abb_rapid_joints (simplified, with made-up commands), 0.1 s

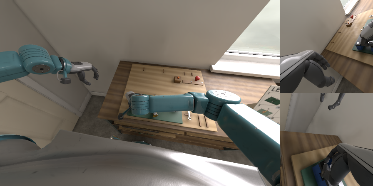R joints 65 6 -96 107 22 -80 76, 361 102 76, 0 0 -100, 86 50 0, 0, tips 16 36 107, 19 56 109, 6 44 64. L joints 100 88 -105 131 63 -48 33, 411 321 199, 0 0 -100, -94 34 0, 33, tips 15 -23 124, 23 -70 126, 7 -71 126. Torso joints 326. Base. Camera 130 12 587, 53 9 -84, 17 -99 0
T_ROB_R: MoveAbsJ [64.9,5.6,-96.4,106.7,21.8,-79.7,75.6], v10, fine, tool0;
T_ROB_R: g_MoveTo 0.0;
T_ROB_R: Set_thumb [15.8,35.9,106.6];
T_ROB_R: Set_index [19.0,55.6,108.5];
T_ROB_R: Set_middle [6.1,44.3,64.1];
T_ROB_L: MoveAbsJ [100.1,87.7,-105.1,131.3,63.1,-48.4,32.9], v10, fine, tool0;
T_ROB_L: g_MoveTo 33.3;
T_ROB_L: Set_thumb [15.1,-22.6,124.4];
T_ROB_L: Set_index [23.5,-70.4,125.7];
T_ROB_L: Set_middle [6.7,-71.3,125.7];
Set_torso [325.6];
Set_base [0.0,0.0,0.0];

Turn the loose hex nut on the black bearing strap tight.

T_ROB_R: MoveAbsJ [65.1,5.8,-96.4,106.7,22.2,-78.8,74.5], v10, fine, tool0;
T_ROB_R: Set_thumb [21.8,60.9,87.5];
T_ROB_R: Set_index [24.0,31.6,88.5];
T_ROB_R: Set_middle [6.1,44.3,63.9];
T_ROB_L: g_MoveTo 33.1;
T_ROB_L: Set_thumb [15.0,-22.3,124.4];
T_ROB_L: Set_index [23.4,-70.4,125.7];
T_ROB_L: Set_middle [6.6,-71.5,125.7];
Set_base [0.0,0.1,0.0];
